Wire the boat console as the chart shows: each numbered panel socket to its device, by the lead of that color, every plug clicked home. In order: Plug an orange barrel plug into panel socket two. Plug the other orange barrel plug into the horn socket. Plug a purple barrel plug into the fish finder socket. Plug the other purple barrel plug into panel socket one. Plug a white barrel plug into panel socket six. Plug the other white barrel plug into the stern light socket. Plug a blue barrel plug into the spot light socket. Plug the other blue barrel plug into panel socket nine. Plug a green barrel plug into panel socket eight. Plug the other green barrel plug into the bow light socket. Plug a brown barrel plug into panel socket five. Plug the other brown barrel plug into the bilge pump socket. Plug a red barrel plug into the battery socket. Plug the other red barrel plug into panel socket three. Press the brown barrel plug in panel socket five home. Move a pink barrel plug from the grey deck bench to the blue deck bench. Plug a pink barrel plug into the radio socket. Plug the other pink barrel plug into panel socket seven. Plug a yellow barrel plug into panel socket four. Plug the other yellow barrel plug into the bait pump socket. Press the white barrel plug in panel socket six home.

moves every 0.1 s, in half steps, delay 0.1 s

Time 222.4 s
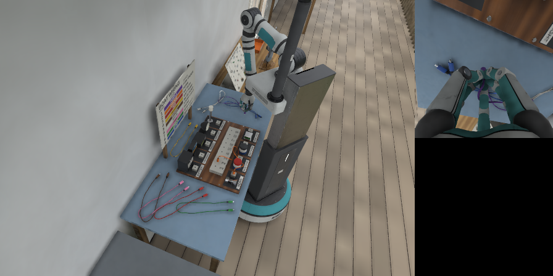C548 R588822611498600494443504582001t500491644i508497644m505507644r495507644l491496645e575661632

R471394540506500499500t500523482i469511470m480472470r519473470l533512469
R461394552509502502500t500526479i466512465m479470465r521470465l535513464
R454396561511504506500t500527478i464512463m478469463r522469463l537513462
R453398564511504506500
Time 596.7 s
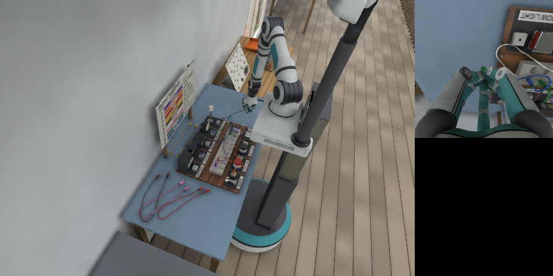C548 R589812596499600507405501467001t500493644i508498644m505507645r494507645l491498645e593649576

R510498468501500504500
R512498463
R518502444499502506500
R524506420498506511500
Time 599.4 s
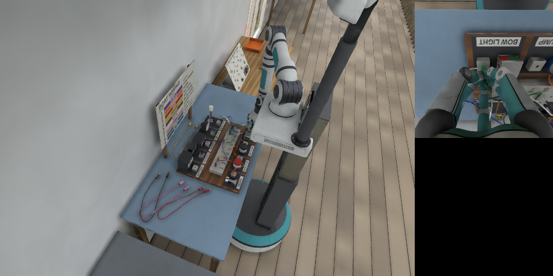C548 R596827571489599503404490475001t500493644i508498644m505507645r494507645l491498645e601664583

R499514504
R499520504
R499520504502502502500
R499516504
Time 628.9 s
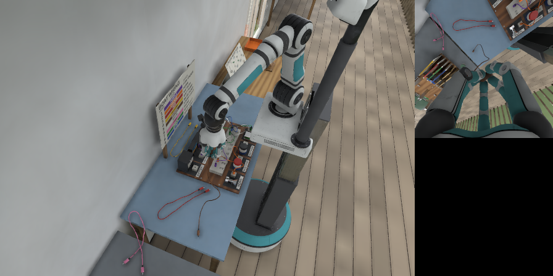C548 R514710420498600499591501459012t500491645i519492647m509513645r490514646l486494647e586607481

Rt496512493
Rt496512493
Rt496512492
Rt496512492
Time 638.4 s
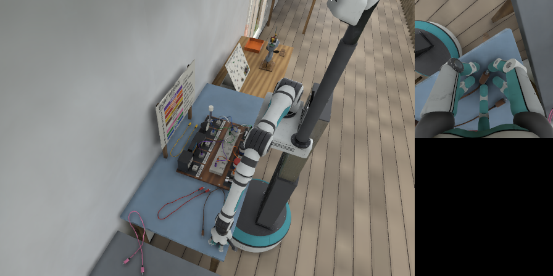C548 R531842374500600500404500529041t500473647i526491647m516522646r482525647l474491647e562695423

R500482502r501499500
R502474502r501498500
R502466502r502498500
R500456502r502498500
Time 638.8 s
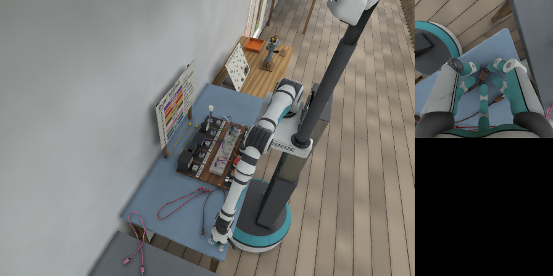C548 R532838374500600499404500529040t500473647i526491647m516522646r483524647l474491647e562691423

R500450502
R500448502
R500464502
R500484502
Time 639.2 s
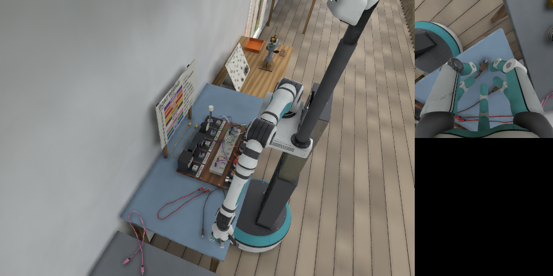C548 R531828373499600499404500529038t500473647i526491647m516522646r484522647l474491647e562682424

hold
hold
hold
B493500500
B479501500
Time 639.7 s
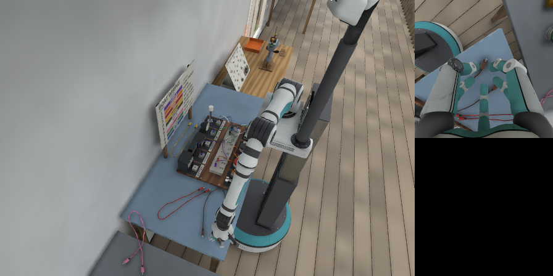C548 R531827374500600499404500529038t500473647i526491647m516522646r484522647l474491647e563680424

B463502500
B454502500
R508498499 B454502499
B462501499
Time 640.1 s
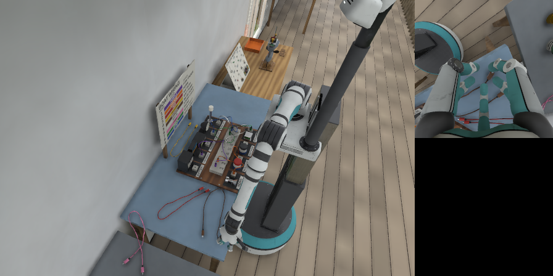C548 R544827368500600499404500529038t500473647i526491647m516522646r484522647l474491647e575680418

B476501500
R493498505500500498500
R493500505
hold
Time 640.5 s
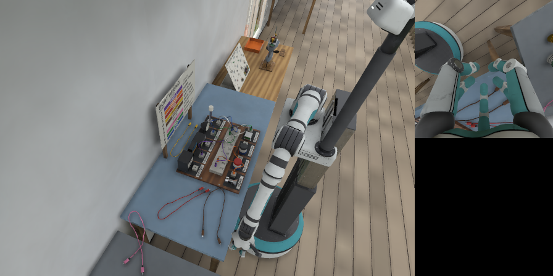C548 R555827363500600500404500529038t500473647i526491647m516522646r484522647l474491647e585680413

hold
hold
hold
hold
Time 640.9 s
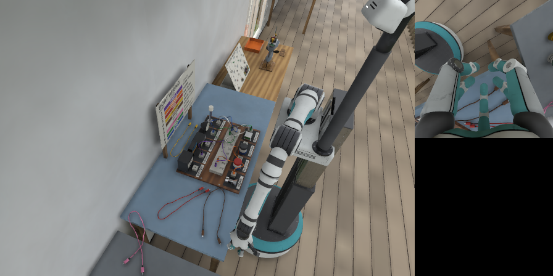C548 R554827363500600500404500529038t500473647i526491647m516522646r484522647l474491647e584680413

hold
R485502517496494513500t500501500i499500500m500499500r501498500l501500500
R469506532492488524500t500504500i496501500m498496500r503495500l504502500
R464508539484484525500t500505500i495502500l505502500
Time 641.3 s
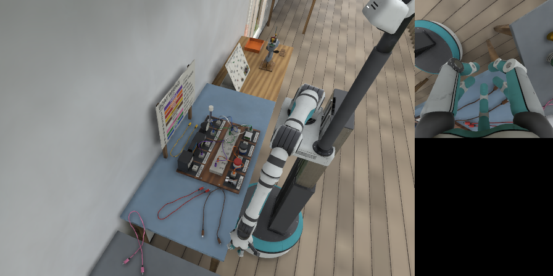C548 R552828364496600499404497527038t500473647i526492647m516522646r485522647l474491647e584679414

R466506537479482520500t500502500i498501500m499498500r501499499l502501500
R479504528480486512500t500508497i489504495m493490495r508490494l512504495
R487504519485492505500t500501500i499500500m499499500r500499500l501500500
R484502515488496502500t500504499i495502498m497496498r503496498l505502498
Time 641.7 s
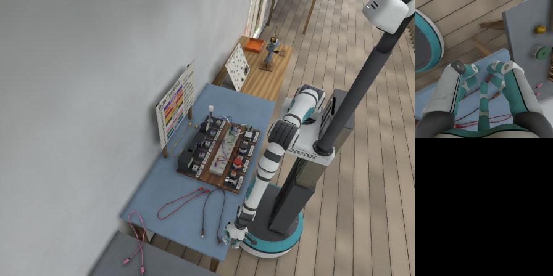C548 R545829372483597483402486516021t500480645i518494645m511515645r490514644l483495645e580675418

R482500513489496504500t500498501i503499502m502503502r497504502l496499502
R486500515488496502500t500498501
R486504521481494495500
R477506529469492487500
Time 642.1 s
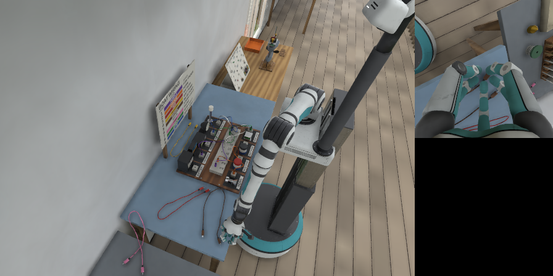C548 R542830374482595475402486515024t500479646i519494646m512516646r488516646l481494646e577675420

R468510538458490479500
R466512547455490474500
R466510545458490473500
R464510537461490475500
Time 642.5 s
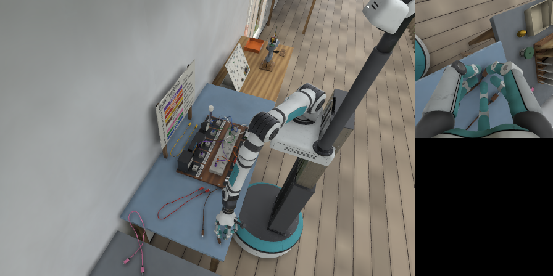C548 R534832380498585448401504510027t500478647i520494646m513517646r487517646l480494646e560683436

R466510535467488476500
R470508534474488480500
R478504524484492489500
R492500512
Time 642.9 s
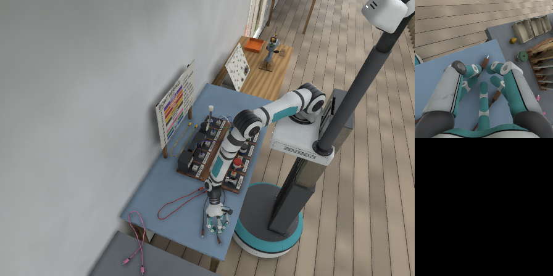C548 R528833386515572432402520500027t500478647i520494646m513517646r487517646l480494646e552694447

hold
R502498500500500500500
hold
Ri501500500
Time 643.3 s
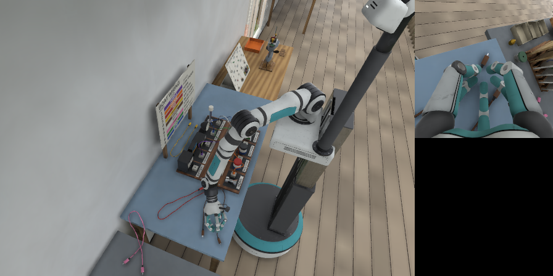C548 R527834387517569430403522498027t500478647i520494646m513517646r487517646l480494646e551696449

R506502489500498500500t500498500i502499500m501502500r499502500l498499500
R513506469500496500500
R516508463500496502500
R513510469
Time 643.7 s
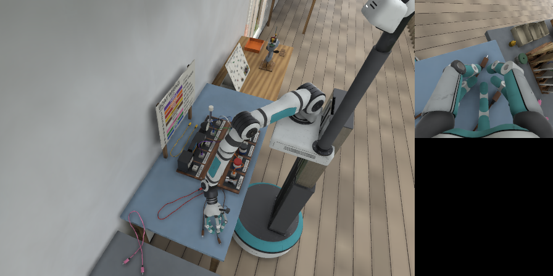C548 R528835384519569430403523497029t500477647i522493646m513518646r487518646l478493646e552698447

R510510476
R510510478
R507512482500500500500
R504514491r499500500
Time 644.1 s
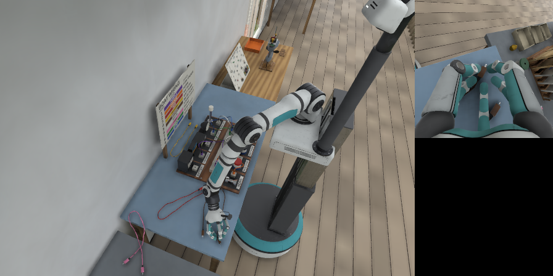C548 R530838377519570431403522496031t500477647i522493646m514519646r486519646l478493646e555702443

R506514497t500504500i497501500m498497500r501498500l503501500
R504508499t500507500i494502500m496495500r504495500l507502500
R502506500t500510500i491503500m494492500r505493501l508503501
R502504500t500505500r505492501l504502500
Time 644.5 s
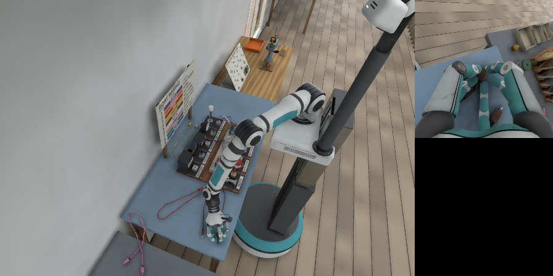C548 R530840377519570431403522496024t500480647i520493647m512517647r489517646l482493646e556704443

R502502502t500505500i495502500r501496501l504502500
R503500504t500501499i499500499m499499499r499498499l501502499
Rt500505498i495502497m497495497r502495496l506504497
R503498504t500507497i492503496m495493496r504492495l509505496
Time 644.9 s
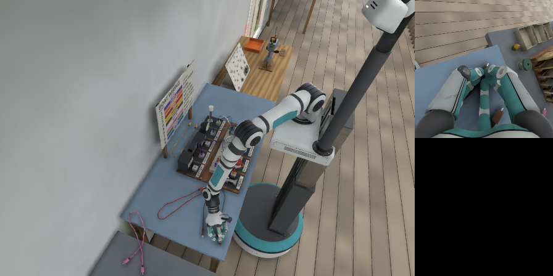C548 R530841377519570431403522496011t500487647i513496647m508511646r493512647l487494647e556705443

Rm495493496l508505495
Rt500503498i495501498m497496498r502493497l506504497
R502496502t500504498i494502497m496495497r503492496l508504496
hold
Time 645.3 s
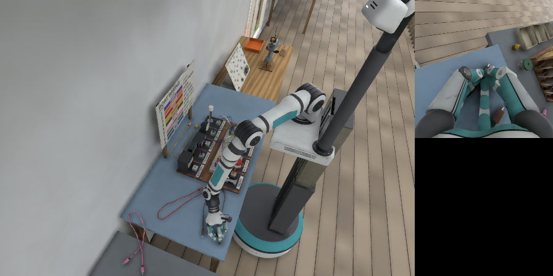C548 R530841377519570431403522496007t500489646i510497645m507509645r494512646l489495646e555705443

hold
R502498502
Rt500505497
hold
R502494502
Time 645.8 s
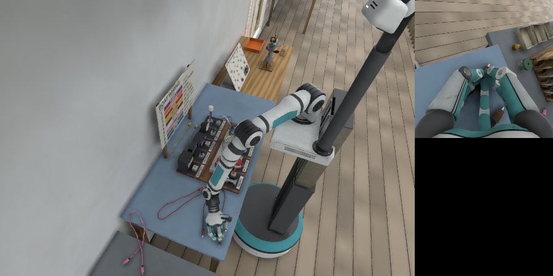C548 R530841377519570431403522496007t500490646i510497645m506509645r494511646l489495646e555705443

R502490502
R502486500
R502482500503498504500
R504474501518496521500
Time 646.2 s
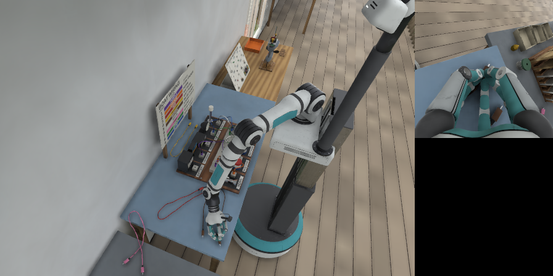C548 R530839377519570431403522496006t500490646i510497645m506509645r494511646l489495646e555703443

R505468503532492539500
R507468505539488546500
R507474507540484543500
R507480505542482541500
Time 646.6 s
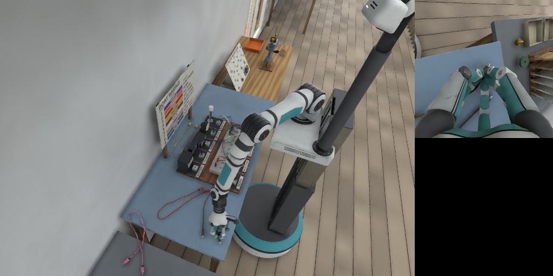C548 R530833378499588453401492489006t500490646i510497645m506509645r494511646l489495646e562684433

R507484505541482537500
R507488505531486527500
R505494505519490517500
R507498505514494512500
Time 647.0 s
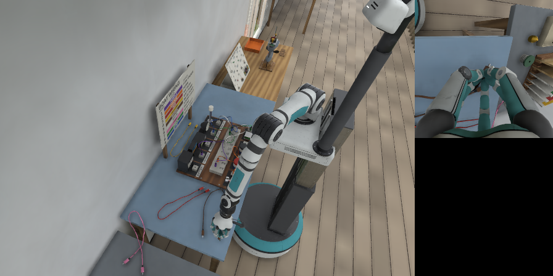C548 R530831379484595472406477475006t500490646i510497645m506509645r494511646l489495646e568678427

R507498505510496508500
hold
hold
hold
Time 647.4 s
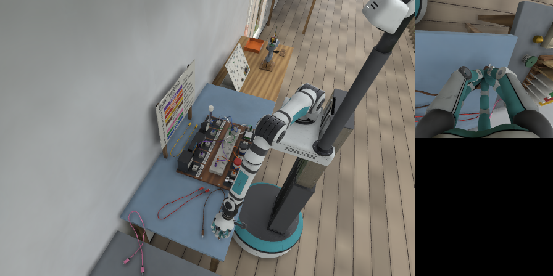C548 R530831380480595477408474471006t500490646i510497645m506509645r494511646l489495646e570678424

R503498504
R502498502501500504500
R503498504505498505500
R507498505507496505500
R507496505507496503500
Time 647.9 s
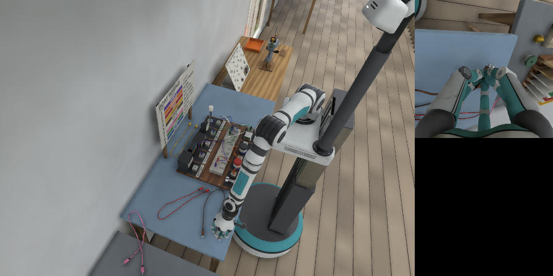C548 R530831380478595479409472470006t500490646i510497645m506509645r494511646l489495646e572678424

R505498505507498503500
R505498505511496506500
R507498505527488515500
R509500502543482525500
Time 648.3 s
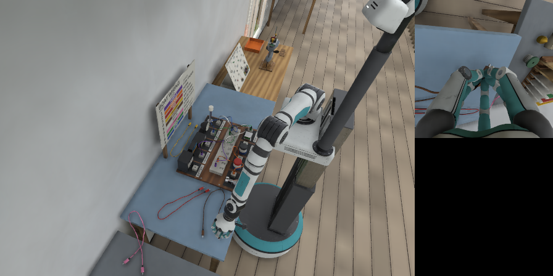C548 R530831380475595483411471466006t500490646i510497645m506509645r494511646l489495646e573678422

R510504498552482527500
R508506497555484524500
R507510495557488520500t500504498r503492496l507504496
R507514495552492517500
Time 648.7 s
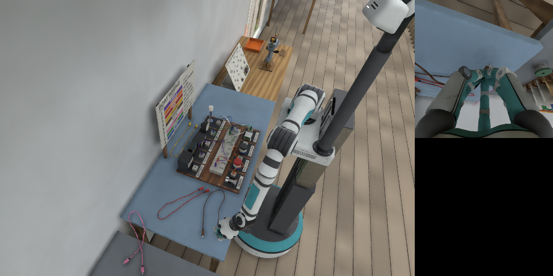C548 R531832380457589517423474442005t500490646i510497645m505508645r495511646l489496646e585690412

R506510497532496510500m497495497l507503496
Rr503492496
hold
Rt500502499i498501499m499498499r501496498l504502498
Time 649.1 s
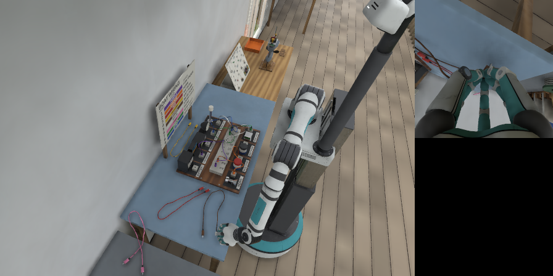C548 R531834380451581532426481436006t500490646i510497645m506508645r494511646l489496646e589698411

Rt500499500i501500500m500501500r500498499l501501499
Rt500502499i497501499m498498499r501496498l504502498
hold
hold
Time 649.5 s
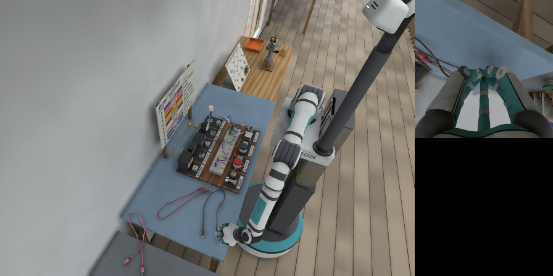C548 R531834380451581532426481436007t500489646i511496646m507509646r493511646l489495647e589698411

hold
R503504508513500516500i497501498
R504510513525500534500
R504512513528500540500
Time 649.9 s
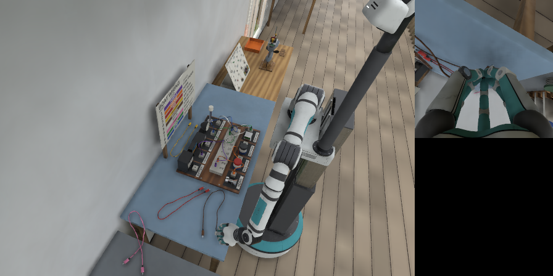C548 R531834380448577535427480435007t500489646i511496646m506509646r493511646l489495647e591701410

R502508510520500533500
R501504508509500517500
R501498504503500506500
hold
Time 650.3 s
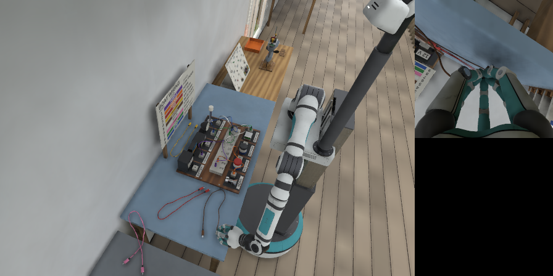C548 R531836383433558546432474432007t500489646i511496646m506509646r493511646l489495647e597717411

hold
hold
hold
R501498504
hold
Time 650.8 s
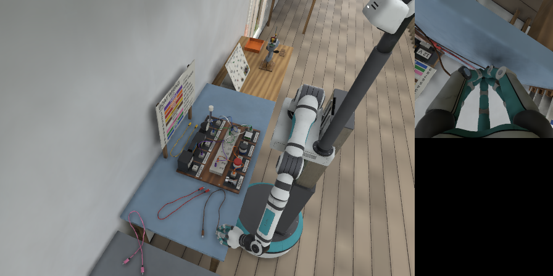C548 R531836383432558546432474431007t500489646i511496646m506509646r493511646l489495647e598718411

hold
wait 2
R500496502e500502498
Re497498494
Re497498492
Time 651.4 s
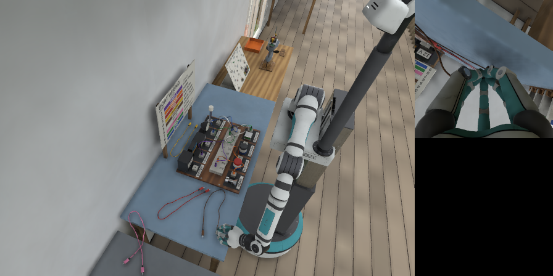C548 R531836383432558546432474431007t500489646i511496646m506509646r493511646l489495647e597717410

Re497498492
Re497498492
Rl504503497e497500494
Re497502494
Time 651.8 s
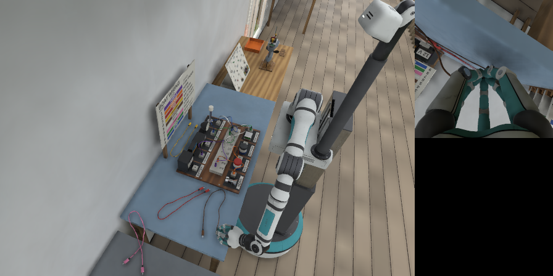C548 R531836383432558545432474431007t500489646i511496646m506509646r493511646l489495647e597716408

R500498502e497504496
hold
R500498502e500506500
hold
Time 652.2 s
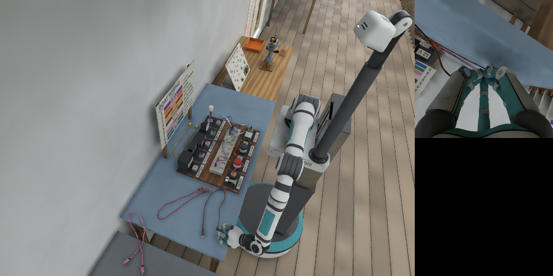C548 R531836383432558545432474431007t500489646i511496646m506509646r493511646l489495646e596715407

hold
hold
hold
hold
R506506497508502509500
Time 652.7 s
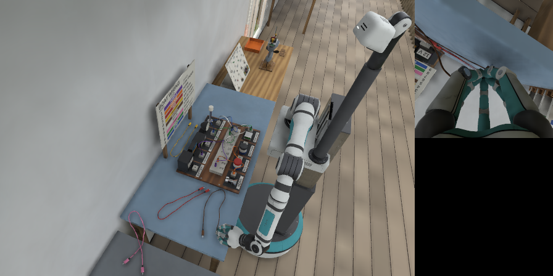C548 R531836383432558546432474432007t500489646i511496646m506509646r493511646l489495646e596715407

R509514494513502516500
R511514494
R509508492500500500500
R505504495492500489500r504495497
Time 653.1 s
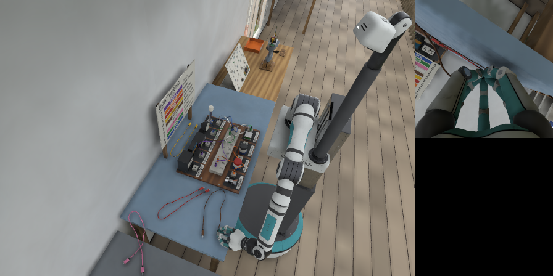C548 R533837381429550550433474431008t500489646i511496646m506509646r491511647l488495647e599724408

R504500497484500479500
R500498500479500471500l506503497
R499496504478500469500
R501500504481500473500t500501499i498500499m500499499r504496497l505502497
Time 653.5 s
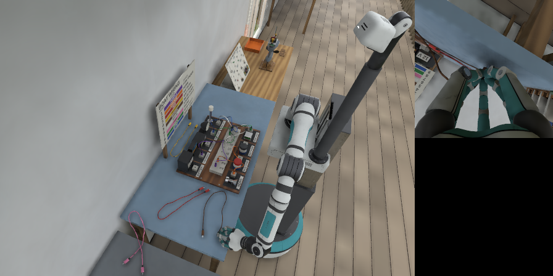C548 R534837380438566543429476434008t500489646i511497646m505509646r490512647l486495647e595711407

R504502501483500475500t500498500i501500500m502501500r502498498l502501498
R503502504480500467500t500496501i503499501m503503501r501500499l501500499
R499498506474500460500m503502501
R496496509470500457500r503499499
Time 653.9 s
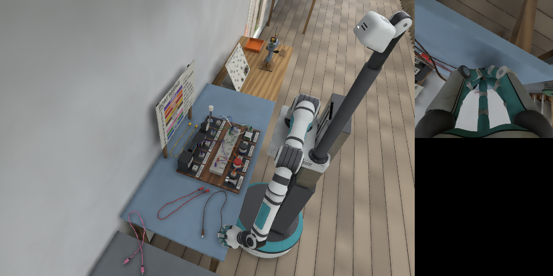C548 R535836379454582533425483436013t500486647i513496646m507511646r488513647l485495647e589698411

R496496509470500457500r504499499l502501499
R496498511470500457500r505499499
R496498511470500459500l500503500
R494498509472502460500r503500500
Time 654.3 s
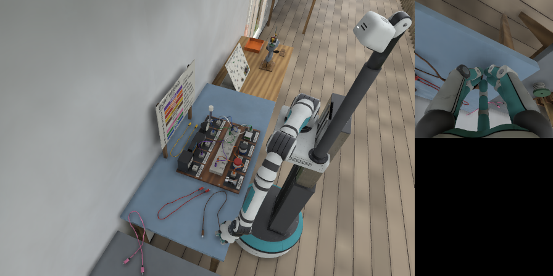C548 R535835379478596515422492439012t500485647i514496647m508511647r491511646l488494646e581690417

R491496508473502462500r501501501
R491494508473500462500r499500501l499500500
R491492508470500461500r498500501l500499500
R495494505476500468500
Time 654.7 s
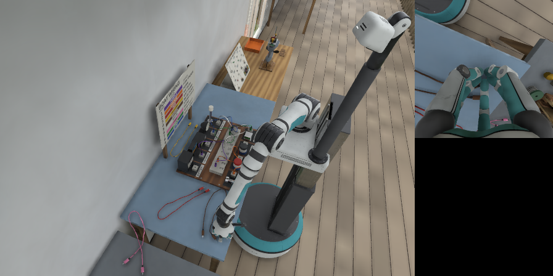C548 R534835380506600497420503440012t500485647i514496647m509511647r493511646l487497646e571689425

R498496500484500481500
R500500500487500484500
R501502504484500479500
R501502504489500484500
